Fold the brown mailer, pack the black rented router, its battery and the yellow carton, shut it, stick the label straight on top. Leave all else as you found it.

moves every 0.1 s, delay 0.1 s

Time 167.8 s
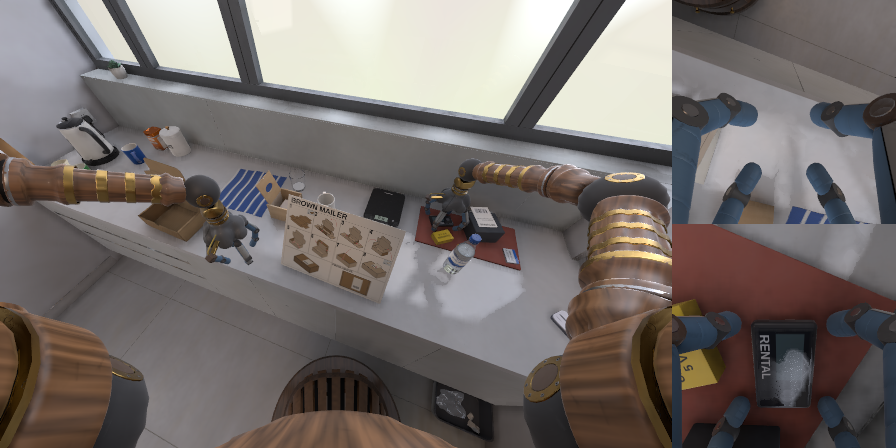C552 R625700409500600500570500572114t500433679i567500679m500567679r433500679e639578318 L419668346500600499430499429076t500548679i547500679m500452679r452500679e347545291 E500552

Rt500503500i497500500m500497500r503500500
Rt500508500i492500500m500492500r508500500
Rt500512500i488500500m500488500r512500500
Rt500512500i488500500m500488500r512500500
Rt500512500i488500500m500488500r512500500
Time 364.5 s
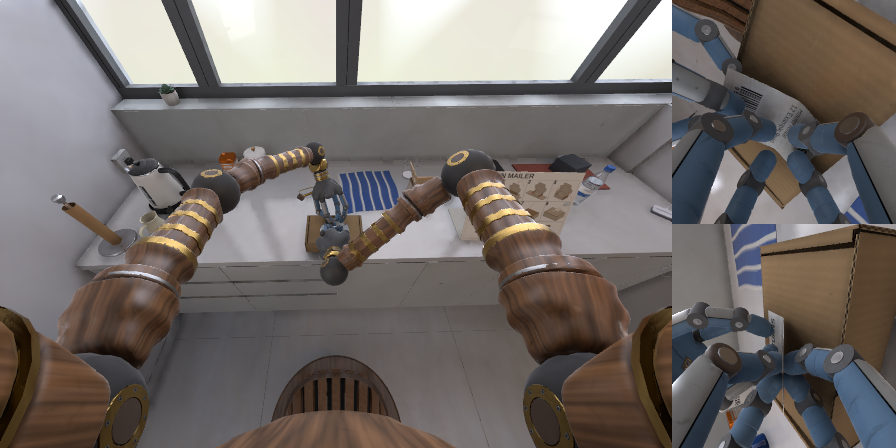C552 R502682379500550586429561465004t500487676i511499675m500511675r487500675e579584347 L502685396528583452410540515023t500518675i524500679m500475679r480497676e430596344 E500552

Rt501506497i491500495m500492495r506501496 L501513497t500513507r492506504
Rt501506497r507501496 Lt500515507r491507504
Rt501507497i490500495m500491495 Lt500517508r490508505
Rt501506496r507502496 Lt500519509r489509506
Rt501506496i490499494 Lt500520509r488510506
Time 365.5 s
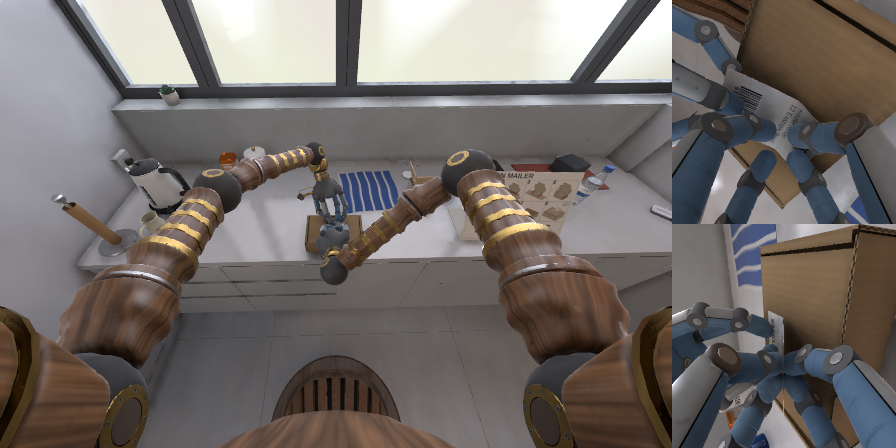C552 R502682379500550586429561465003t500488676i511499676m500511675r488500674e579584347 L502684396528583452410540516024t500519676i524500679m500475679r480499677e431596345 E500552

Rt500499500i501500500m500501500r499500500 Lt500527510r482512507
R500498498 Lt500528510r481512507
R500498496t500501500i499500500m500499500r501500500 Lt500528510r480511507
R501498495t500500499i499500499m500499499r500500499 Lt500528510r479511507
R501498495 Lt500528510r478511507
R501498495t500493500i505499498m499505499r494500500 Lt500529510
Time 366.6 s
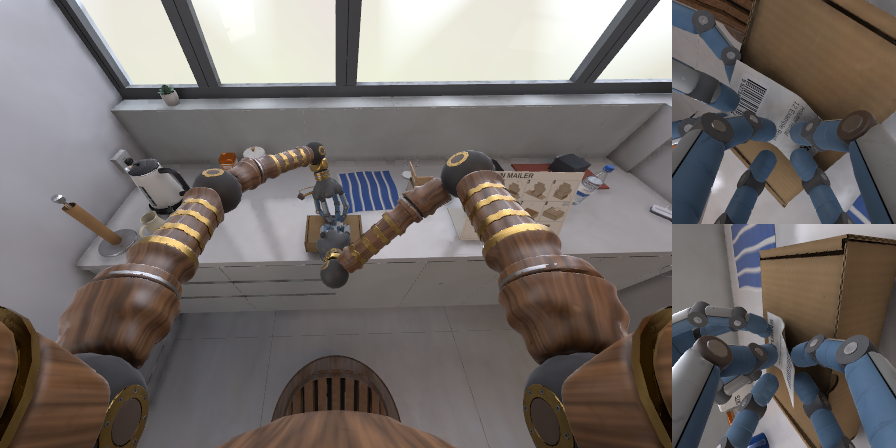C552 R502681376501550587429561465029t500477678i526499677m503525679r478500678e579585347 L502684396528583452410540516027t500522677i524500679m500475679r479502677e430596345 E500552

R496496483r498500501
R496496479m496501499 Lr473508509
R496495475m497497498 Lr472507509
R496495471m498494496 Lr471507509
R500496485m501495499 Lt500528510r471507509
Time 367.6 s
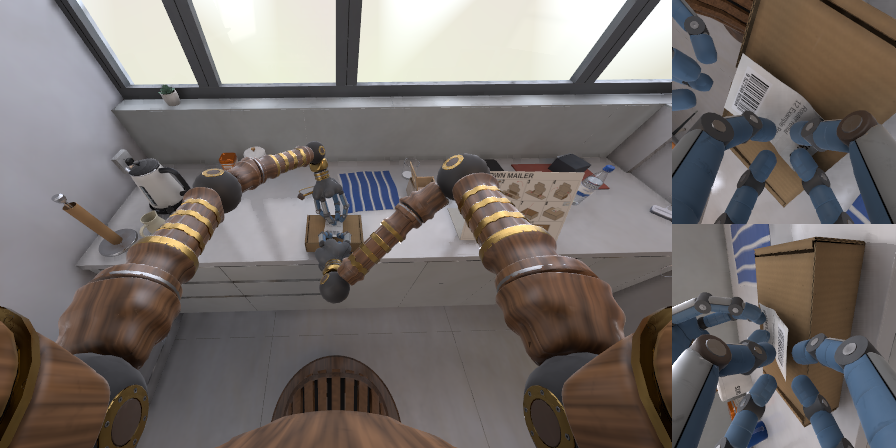C552 R502679366499550587429561464030t500475679i525499679m500525679r476500679e577587347 L502684396528583452410540516027t500522677i524500679m500475679r479501677e431596345 E500552

R509499505497488498500t500501500i499501500e525480499
R513499507496483498500m500499500r501500500e543475496 Lt500529510r467505509
R515500508496482498500e550477492 Lr466505509
R515499508496482498500i499500500e551479488
R514499508496482498500t500501500e550477486
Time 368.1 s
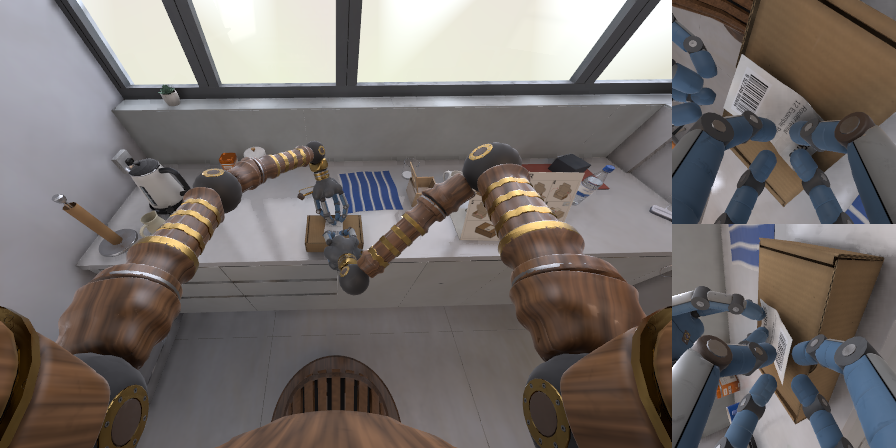C552 R507679369478555580445561443028t500476679i524500679m500524679r476500679e597576345 L502684397528583452410540516026t500521678i524500679m500475679r478501678e430596345 E500552

R513499508496482498500t500502499i497500499m500497499r502500499e549479483 Lt500529509r465505510
R513499508496482498500t500506498i492500497m500492497r507500497e547479481
R513499508495481498500t500502499i497500499m500497499r502500499e543479479 Lr464504510
R514499509495481498500t500505497i492500496m500493496r507500496e539477479 Lt500529509
R514499509496481498500t500499501i501500501m500502501r498500501e533480480 Lr463503510
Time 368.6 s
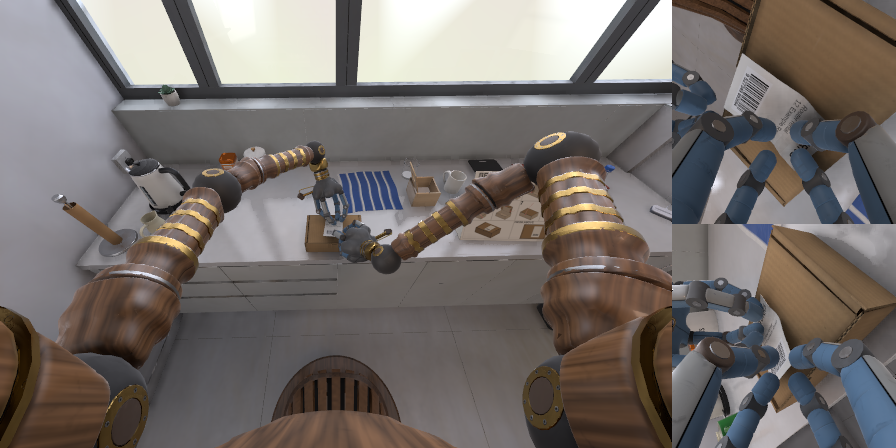C552 R512679372459562567467558426019t500480678i519500677m500519677r480500677e620565335 L502684397528583452410540516027t500522678i524500679m500475679r478501678e430596345 E500552

R513499508496482498500t500503499i496500498m500496499r503500499e529483481
R513499509496482498500t500506497i491500495m500491496r509500496e523481484 Lr462502510
R512499509496482498500t500499501i503500502m500502502r498500502e514479489 Lt500528509
R512498509495482497500t500498501i502500501m500502501r497500501e508481492 Lr461502510
R512499509495482497500t500501500i498500500m500498499r501500500e506484494
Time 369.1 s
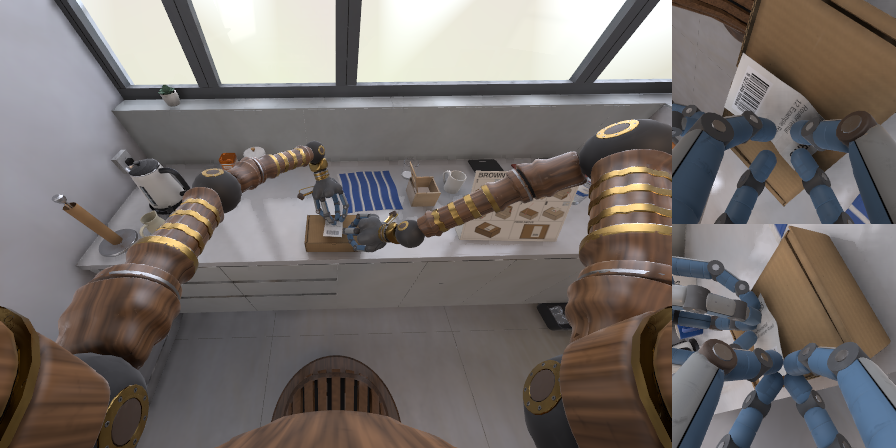C552 R519679376443568545497553416012t500483676i515500676m500515676r485500676e629555328 L502684397528583452410540515027t500522678i524500679m500475679r478502678e430596345 E500552

R510502508496485498500t500499501i501500501m500501501r499500501e503492497 Lr460501510
R507507505498490499500t500503499i495500498m500494498r506500498e502502499
R503510502t500506497i491500495m500490495r510500495e500508501 L499514497r459501510
R500511501t500497502i505500503m500505503r496500503e499511502 L499509497t500527508r459500510
R499511501m500508504r493500504e499512502 L498505497r459500510
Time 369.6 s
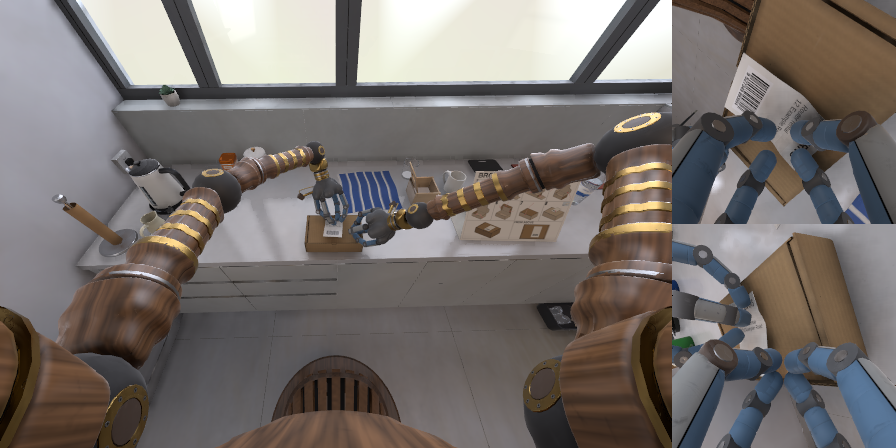C552 R522682378437571531514550414006t500486676i511500674m500511675r488500674e630555327 L502683396528583452410540515029t500524678i524500679m500475679r476501679e430595345 E500552

R499511500t500494503e499512502 L498502497
R499507499e500508501 L498499497t500519506r466503507
R499503499i504501501e499505501 L498497497t500504502i498500499m500503499r491503503
Ri505502502e499505501 L498496498t500486495i492500496m500509496r517503494
R499502499500499500500i506503502m502504501 L498494498t500477491i486500493m500515493r531503487
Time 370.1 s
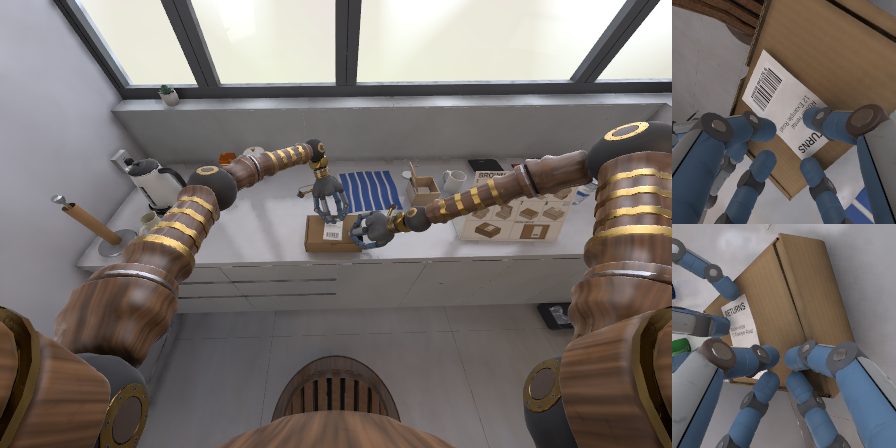C552 R522685377437571531514549414018t500480679i516498677m498517678r480500679e630557326 L502680395528583452410540516038t500536682i522500678m500478678r460499684e427594344 E500552

Ri507503503m502504502 L497492491t500478490i485500492m500515492r533501485
Ri508503503m503505502 L494495479t500493496i496500498m500504497r517500492
R499502499500501500500i509504504 L492499474t500505504i512500506m500488506r493500504
Ri510504504m503506503 L490503474t500510506m500487506r489502506e478504494
Ri510504504m503506503 L492509481t500512507r487505507e488504496
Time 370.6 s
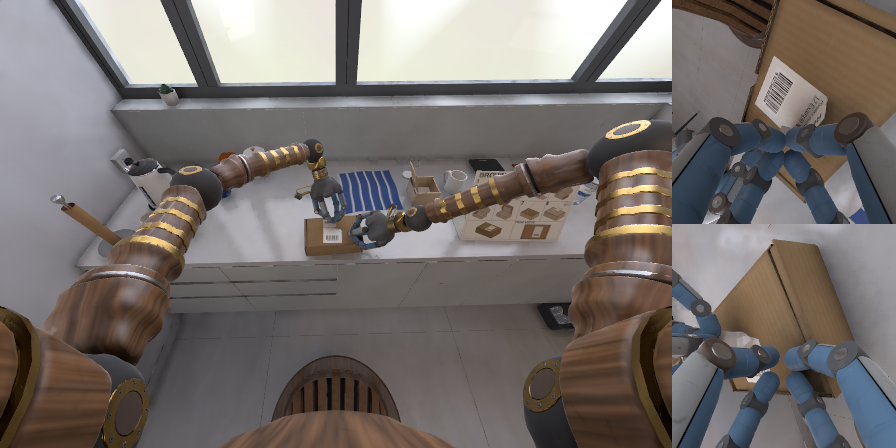C552 R522685377437572530515549414019t500480679i517498677m500518678r480500679e630557327 L500677386528583452410540516020t500519677i520500677m500480677r484493674e415593342 E500552

R500503500i510505504 L495515491t500510505r486505508
Ri510505504m502507503 L497516496t500502501r484513509
Ri511506504 L497514498t500498498r483515508
Ri511506505m503507503 L497514498t500496498r480518509
Ri512506505m503507503 L496515498r477520510
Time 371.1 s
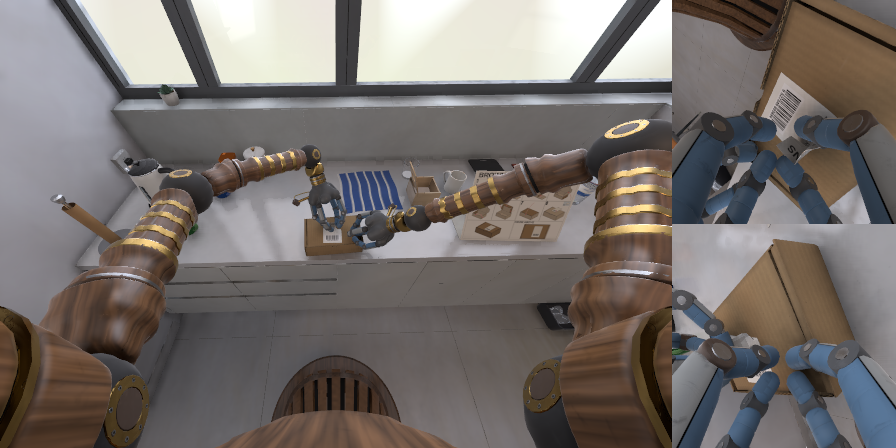C552 R522684378437571530515549414019t500480679i518499677m500519678r480500679e630557327 L500680385529583452410541516030t500526679i524500679m500476679r486488673e414595342 E500552

L496513498r474521511
Ri512506505m503508504 Lr472523512
Ri513506505 L496507498r470525512
Ri513507505 L496503498r469526512
Ri514507505 L496500499r470526510
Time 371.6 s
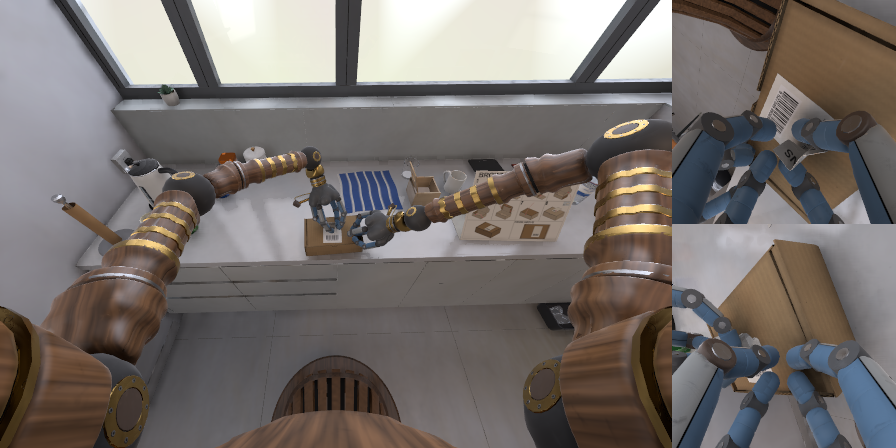C552 R522684378437571531515550414019t500480679i518499678m500519678r480500679e630557327 L500681385529583452410541516029t500524679i524500679m500476679r480492677e414595342 E500552

Rm503509503 L496498499r473522508
Rm503509504 L495496500r476523505
Ri515507506 L495494501r480522503
Rm503509504 L495495495r485521501e496494500
Ri516507506 L495500482r493518500
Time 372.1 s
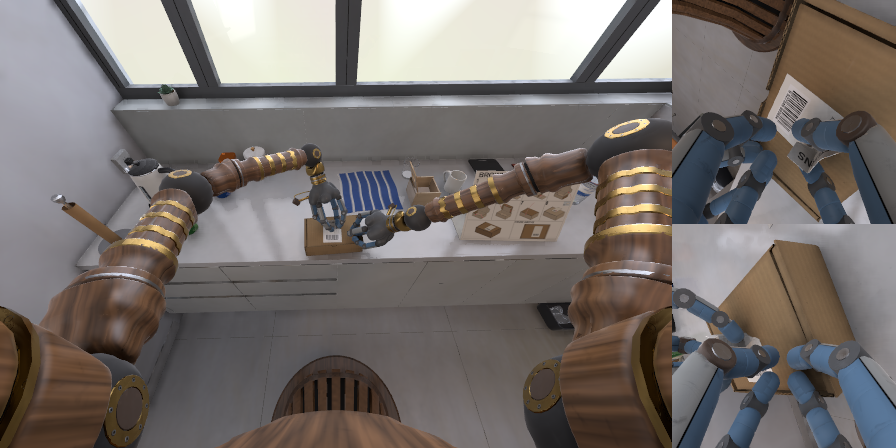C552 R522684378437571531515550414020t500480679i518500678m500519679r480500679e630556327 L500678384529583452410541516029t500524679i524500679m500476679r460503685e412593341 E500552

Rm503509504 L495504478r501515498
L495507481r508514497
Rm503509503 L496512485r516512495
Ri516507506m504508503 L497513492r516510495
L497513496r515509495
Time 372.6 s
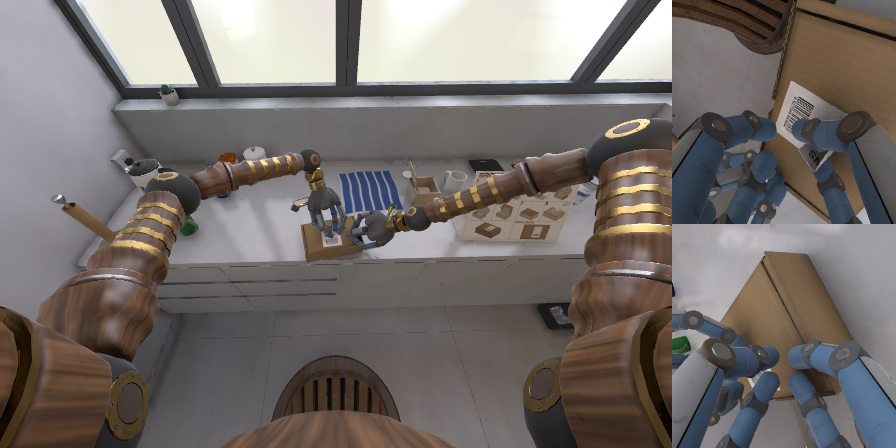C552 R522684377437572530515549414022t500480679i519500679m499521679r480500679e630557327 L500679376529584453410541517029t500524679i524500679m500476679r461509683e406595339 E500552

Ri517506506m505507503 L497513495r516508495
L497512494r515507495
L496511495r511506496e506504501
Ri518507506m506506502 L496509497r507505497
Lr504504499
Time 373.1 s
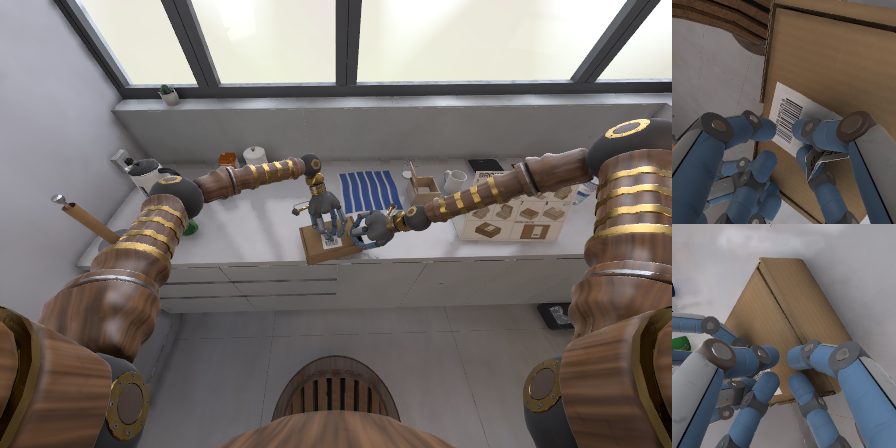C552 R522684377437572530515549414022t500480679i518500678m499521679r480500679e630556327 L500683376528583452410540516027t500522678i524500679m500476679r479507677e408596339 E500552

Ri519507506m506506502 L497501499t500503501r502503500
Rm507505502 L497497499r501502500
L497493499t500504502
Ri520507507 L498490499t500502501r499500500
Rm507504503 L498489499t500500501r500499500
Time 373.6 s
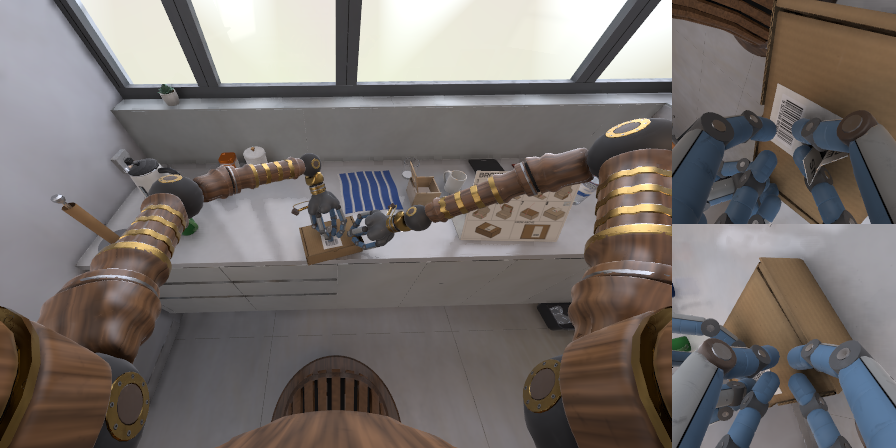C552 R522684377437572530515549414022t500480679i519500678m499521679r480500679e630556327 L499682375528583451410540516030t500525679i524500679m500476679r478505678e407595339 E500552

L498489499t500499499r499499500
Ri520507507m507504502 L495485500r500498500
Rm507504502 L490478500500498500500r499497500e490487500
R501500500 L482476501501493501500t500502500i502500500m500498500r498498499
R501492500i521507507 L477479501502487503500t500501500i501500500m500499500r498498500
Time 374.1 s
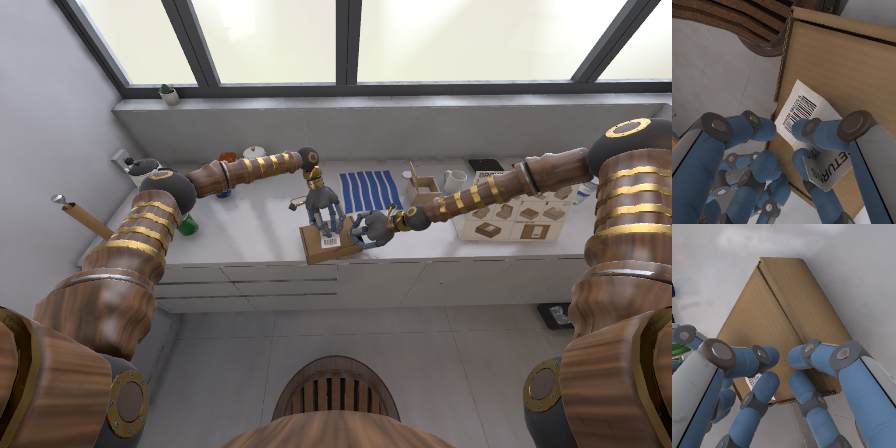C552 R522684377437572530515549414021t500480679i519500679m501521680r480500679e630556327 L496673375529583453409539513029t500524678i524500679m500476679r477502679e400590338 E500552

R502485500m504503501 L474484501502483503500t500504500i504500500m500496500r494499500
R503480499500501500500i515503504m498499499 L474486500502482503500t500501500i501500500m500499500r496499500e466488485
R509479497499504499500t500497500i508501501m495499498r497500500 L475488500502482504500t500505500i505500500m500495500r492499500e469486485
R517482494498507498500t500499500i491496497m495497498r499500500 L476488500502482504500t500501500i502500500m500498500r495499500e472487485
R523486494497509497500t500495500i488494495m496503499r495500500 L475489500502482503500t500505500i506500500m500494500r491500500e473488484
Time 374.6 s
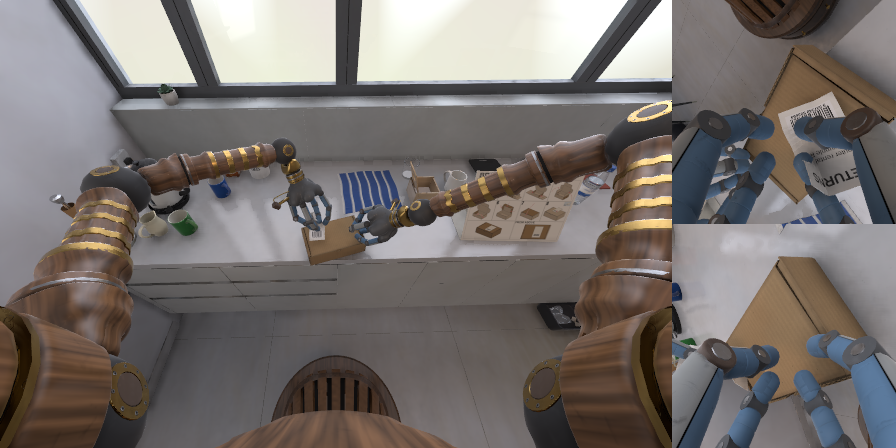C552 R527674376440573533510548413025t500478679i538506684m502522679r479500679e631543323 L482664376537588469407532481038t500529679i529500679m500471678r469499678e380582328 E500552

R524488494497510496500t500499500i485494495m498500499r499500500 L475489500503482503500t500501500i502500500m500498500r496500501
R523489494497510496500t500494500i496497496m499506499r494500500 L475490500503483504500t500506500i506500500m500494500r492500501
R523490494497510496500t500498500i497499498m500501500r498500500 L476489501502483504500t500502500i502500500m500498500r497500501
R525490494497510496500t500494500i504500499m500506500r493500500 L476489501502482504500t500506500i506500500m500494500r493501500
R524489494497511497500t500498500i501500500m500502500r498500500e497478493 L476489501503482504500t500501500i502500500m500498500r498501500e481482484
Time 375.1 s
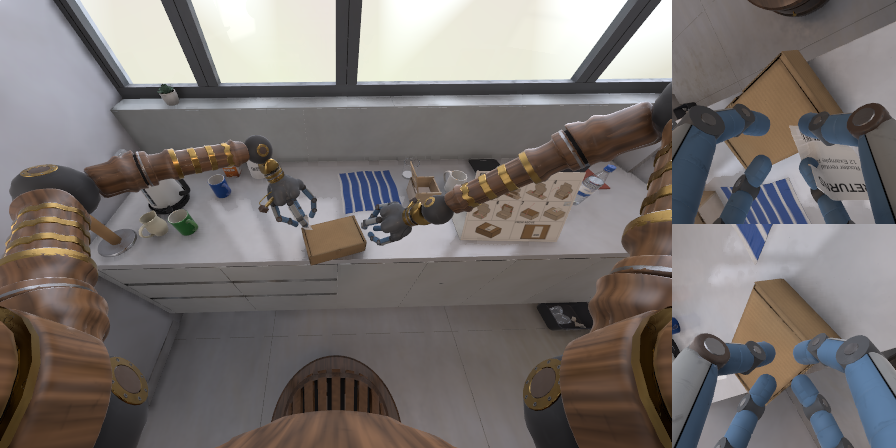C552 R539669374451578539497543410033t500474679i526500679m500526679r475500679e629527319 L470659378538591485415528455047t500534679i533500679m500467678r462499679e366573318 E500552

R524489493497510497500t500494500i506500500m500507500r493500500e499481491 L477489500503482503500t500506500i506500500m500494500r494501499e483480484
R525489494497510496500t500498500i502500500m500503500r498500500e498481491 L477489500503482503500
R525489494497510496500t500495500i507500500m500507500r494500500e496481492 L483492500502487503500r496500500
R524490494497510496500t500495500i506500500m500506500r494500500e497482492 L493496500r499500500
R518493496498508497500r495500500e497488495 L499499500
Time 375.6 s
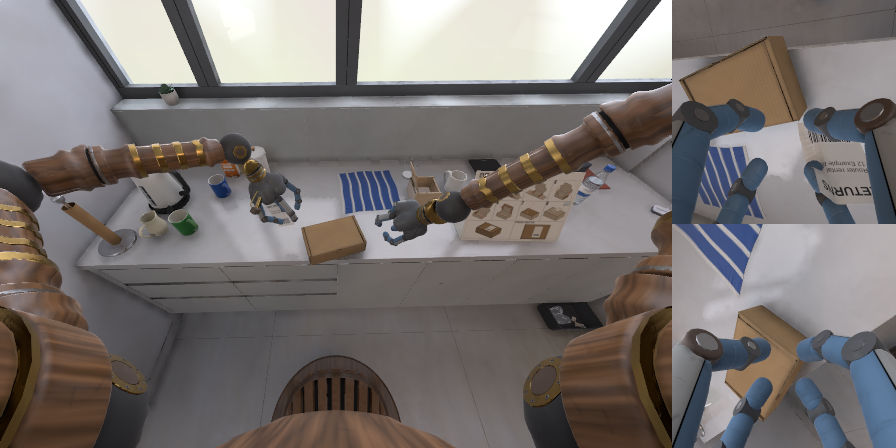C552 R554663371464583543482538410045t500468679i532500679m500532678r468500679e630517313 L458655379535594500430526433060t500540679i539500679m500461678r456500678e359564311 E500552

Re496495500 Lr502500500
R501499499 L500500499500500500500r503500500
hold
Lr503500500
Lr503499501
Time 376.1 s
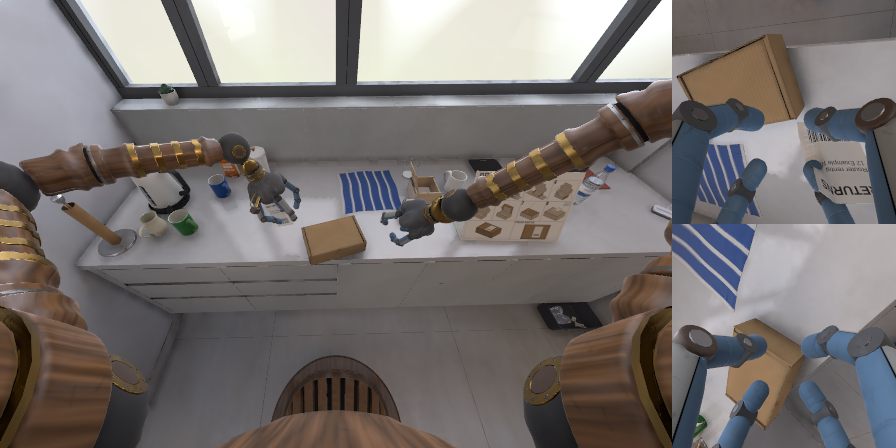C552 R557662370468584543478538410053t500464679i536500679m500536678r464500679e630515312 L458655379535594500430526433060t500540679i540500679m500461679r458500679e359564311 E500552

hold
R499500498 L500499498
R498500498
hold
hold
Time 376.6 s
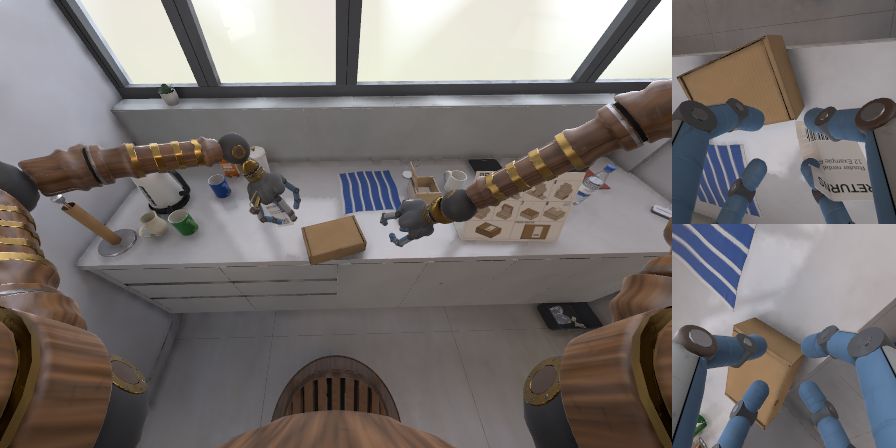C552 R556662370468584543478538410053t500464679i536500679m500536679r464500679e629515312 L458655379535594500430526433060t500540679i540500679m500461679r461499679e358564310 E500552

Lr500500499
hold
L504500500498495500500r500501499
L510500502495488499500
L514500503494484498500
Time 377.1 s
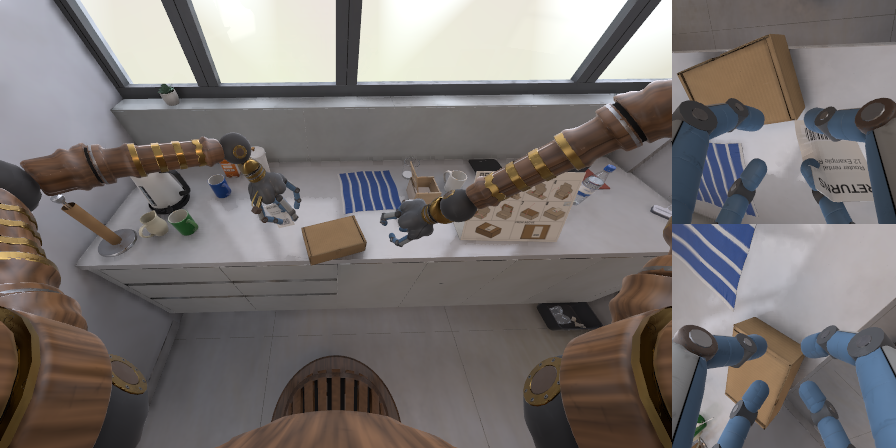C552 R556662370468584543478538410053t500464679i536500679m500536679r464500679e629515313 L460655380535594499436523426060t500540679i540500679m500461679r461500678e360564312 E500552

L515499504494483498500
L515499503494484498500e509502510
R500499498 L514500503494484498500e509500509
L514500503494484498500e509500509
L514499503494484498500r499500501
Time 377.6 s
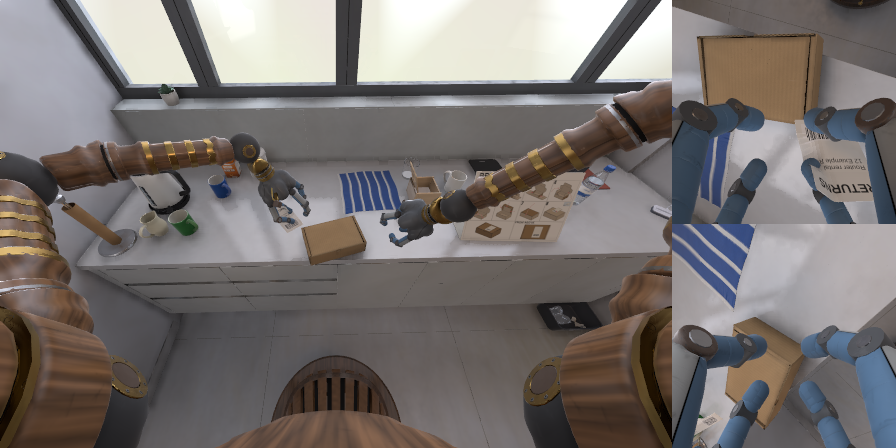C552 R556662370468584543478538410053t500464679i536500679m500536679r464500679e629515312 L468655382539592500464515408060t500540679i540500679m500461679r461500678e364564316 E500552

L514499503494483498500
L514500503494483498500
L514500503494484498500
L514500503494484498500r500499500e510499509
L515500503494484498500e509498508
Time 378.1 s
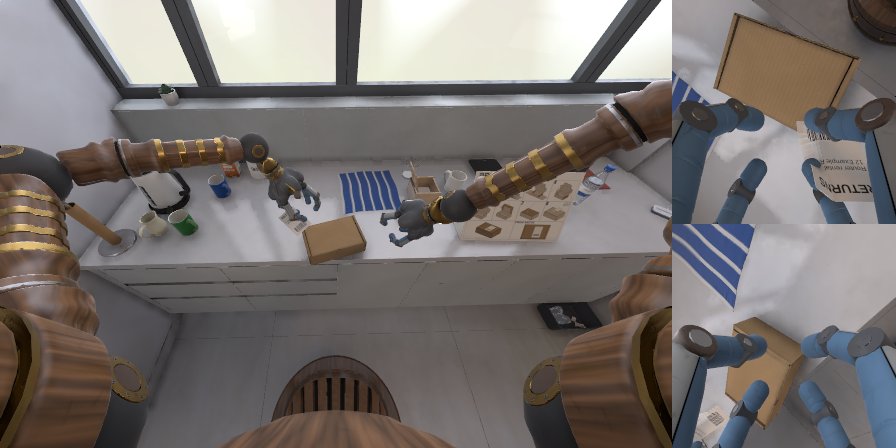C552 R556662370468584543478538410053t500464679i536500679m500536679r464500679e629515312 L477656385542591501498502400060t500540679i540500679m500461679r460500679e368564320 E500552

L515499503495484498500e509501508
L514499503495484498500e508501507
L514499503494484497500e510499508
L514500503494484498500r500500499
Rt500499500i502500500m500501500r498500500 L514499503494483498500
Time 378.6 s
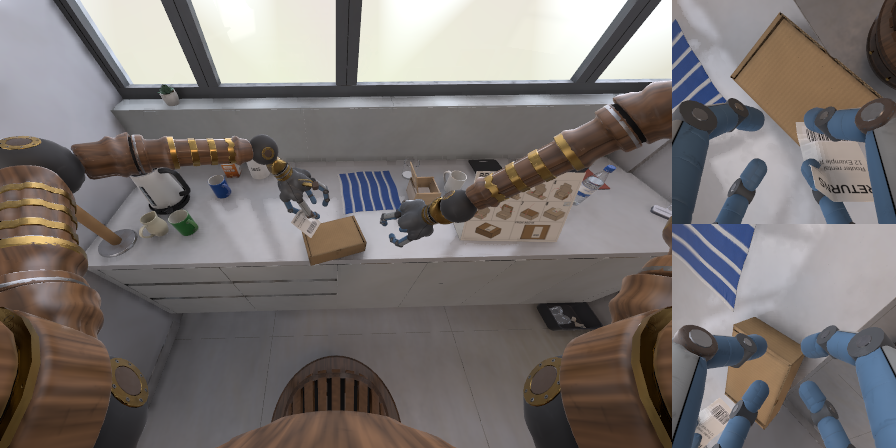C552 R556661370468584543478537410053t500464679i536500679m500536679r464500679e629514312 L484655387544589504526491404060t500540679i540500679m500461679r460499679e373561324 E500552

R497499503497501500500 L513499502495485498500
R493500508492503499500e472489517 L510500501496488498500r500501500
R489499512490504499500t500499500e465487519 L508500502496490498500
R489498510493503499500e474492514 L505500501497493499500
R494498504e490499507
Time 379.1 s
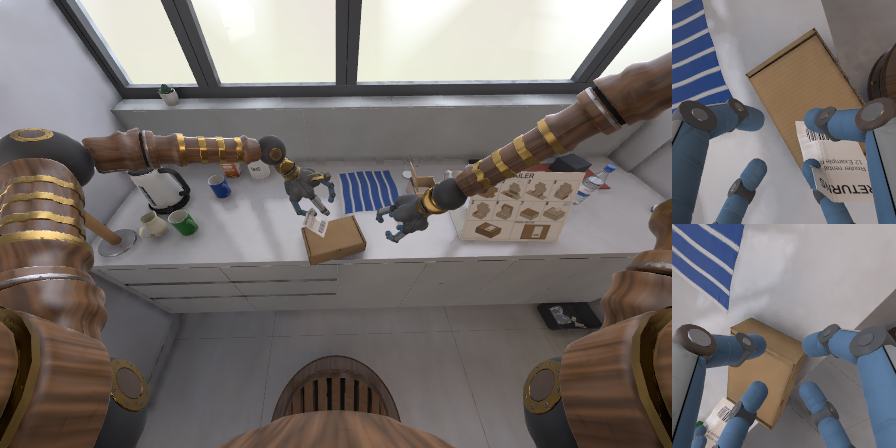C552 R553662374471589534474527407055t500463679i538500679m500537679r462500679e619511317 L490656389546589506547482413060t500540679i540500679m500461679r460500679e376561326 E500552

R500498499499500500500e501503502 L501498499501499500500r501500500
Re506507500 L501498498
Re508509500 L501499498500500500500
Re509510500 L500499499
Re509510499
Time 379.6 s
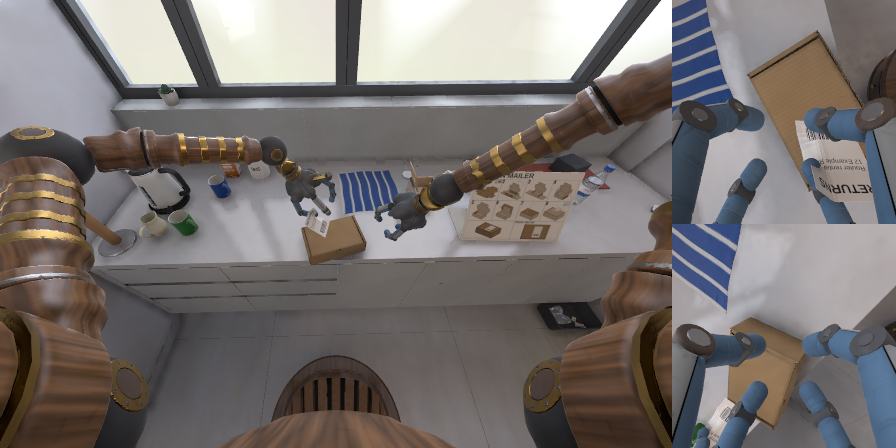C552 R552662374471590533474526407055t500462679i538500679m500537679r462500679e623514316 L490656389546589507547482414060t500540679i540500679m500461679r461500679e376561327 E500552

Re510511499
Re511512499
Re512513498 Lr500499501
Re513515497
Re514517497
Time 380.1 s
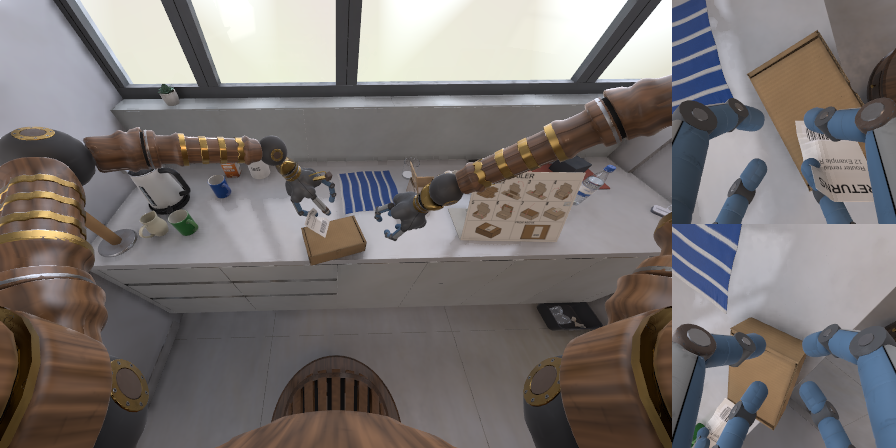C552 R553662374471590533474526407055t500462679i538500679m500537679r462500679e631520314 L490655389546589507547482414060t500540679i540500679m500461679r460500679e376560327 E500552

Re514518497
Re515520496
R499499499e516521495 Lr499500499
Re516523495
Re517525494
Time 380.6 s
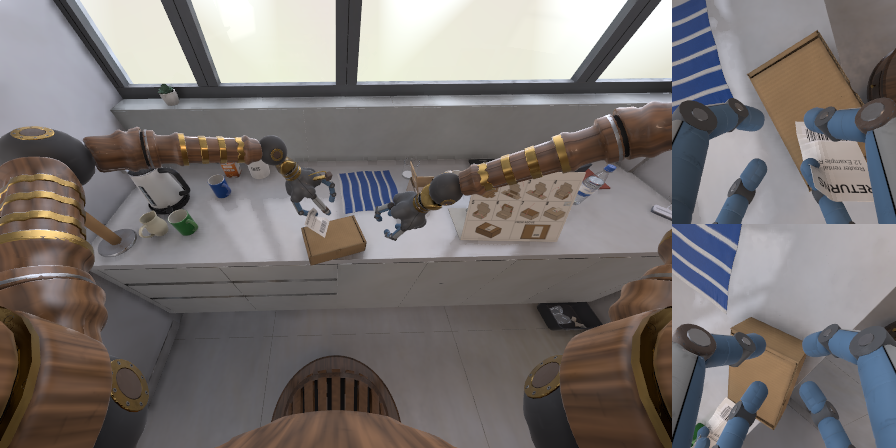C552 R552662374471590533474526407055t500462679i538500679m500537679r462500679e641530310 L490655389546589507547482414060t500540679i540500679m500461679r460499679e376560327 E500552

Re516527494 Lr499501500
Re516528493 Lr500501500
Re515530493
Re515531492
Re513533492
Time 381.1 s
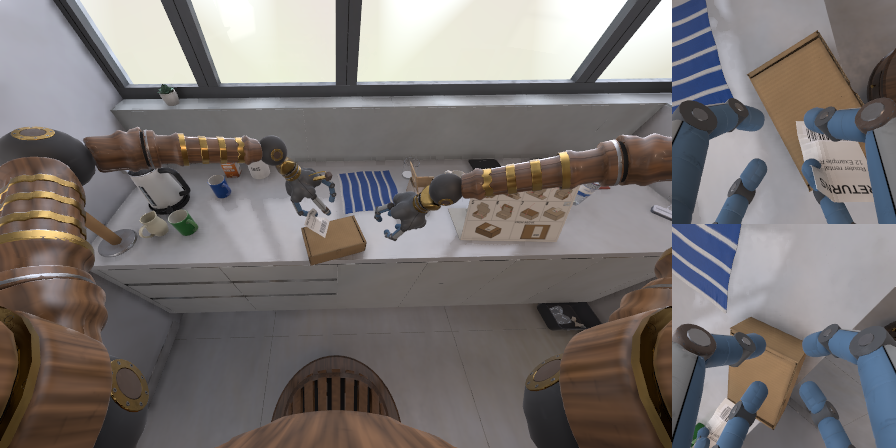C552 R552662374471590533474526407055t500462679i538500679m500537679r462500679e650545305 L490656389546589507547482414060t500540679i540500679m500461679r460500679e376561327 E500552

R496500503498502500500t500498500i501500500m500502500r498500500e504524501 L502500500499497500500
R489500511491504499500e485506521 L508499502496490499500
R483499518486506499500t500497500i503500500m500503500r497500500e471495534 L512500503494485498500r501500501
R480499521484507499500 L513501504494484498500
R481498520484507499500t500497500i504500500m500503500r497500500 L514500503494484498500
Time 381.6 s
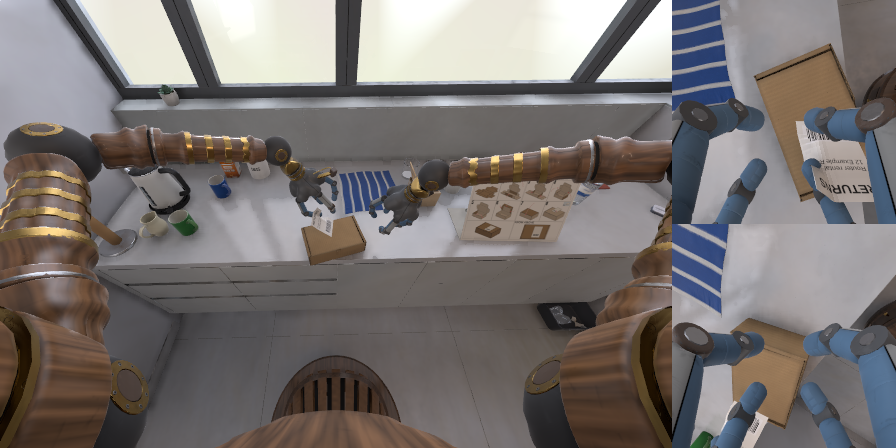C552 R547663381474595519466509406061t500460679i540500679m500540679r460500679e643550314 L495656390546588509562475426060t500540679i540500679m500461679r460500679e380559329 E500552

R482498519485506499500m500503500 L514498502494483498500
R482499518485506499500t500497500i503500500m500504500r497500500 L515498501495483498500e515494509
R482499518484506499500 L515499502495484498500e514494508
R485499515487505499500 L511500502495487498500r500499499e514497508
R492499507494503499500 L504499501e507501504
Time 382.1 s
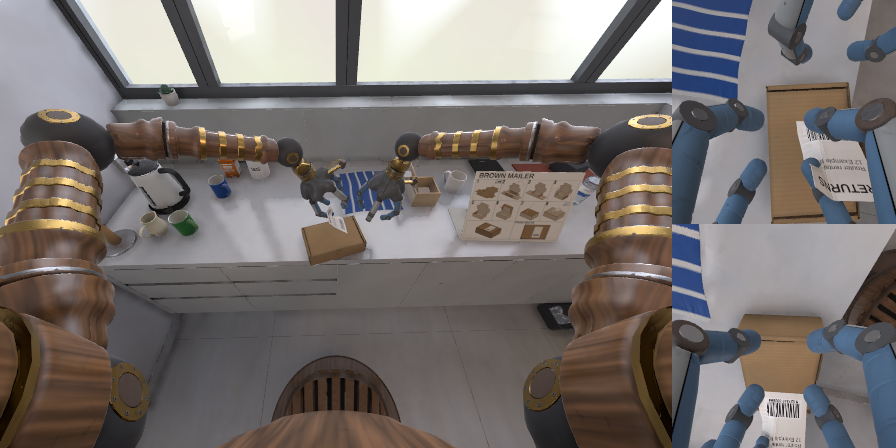C552 R537662390476597493456483412068t500456679i543500679m500544679r457500679e627557328 L502656392546588513580465451060t500540679i540500679m500461679r461500679e387555333 E500552

R498499501 L501498499
Lr499500500
hold
hold
hold
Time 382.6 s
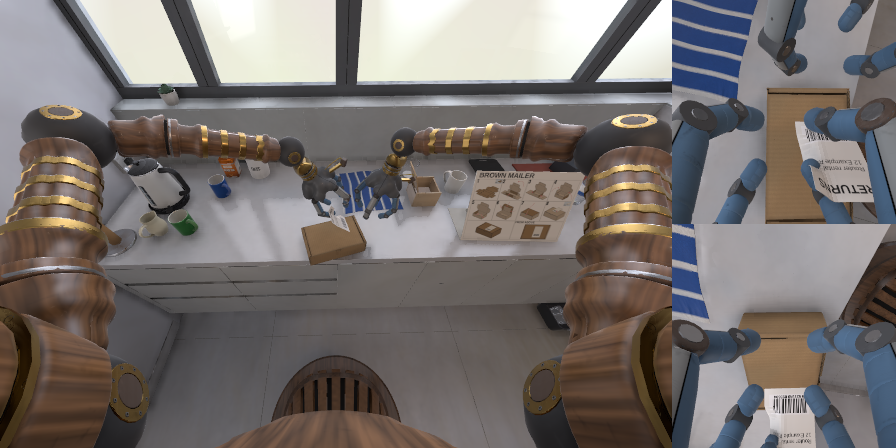C552 R537662390476597493455482413069t500456679i544500679m500544679r456500679e626556329 L503656393546588513580465452060t500540679i540500679m500461679r460500679e387555333 E500552

R499500500
L499500499
hold
L500499499r499501500
hold
hold
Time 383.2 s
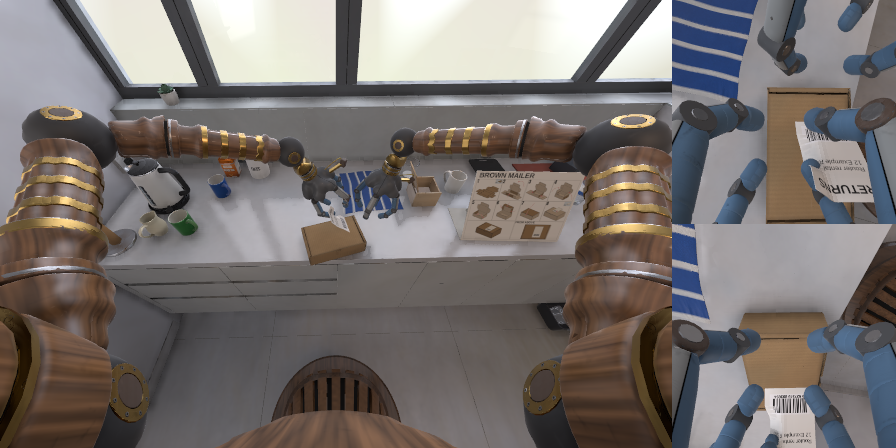C552 R537662391476597493455482413069t500456679i544500679m500544679r456500679e626557329 L503656393546588513580465452060t500540679i540500679m500461679r460500679e387555333 E500552

hold
R496501498500500502500t500502500i498500500m500498500r502500500 L495507500502500493500t500502500i503500500m500497500r497500500
R491504497499500504500t500503499i495500499m500496499r505500499e497512503 L491516501504500486500t500503500i504500500m500496500r496500500
R488505497498500505500t500511496i484500494m500484494r516500494e498513502 L488519502505500483500t500505500i505500500m500495500r494500500
R488505498498500506500t500504500i496500500m500497500r504500500 L489518502505500483500t500503500i503500500
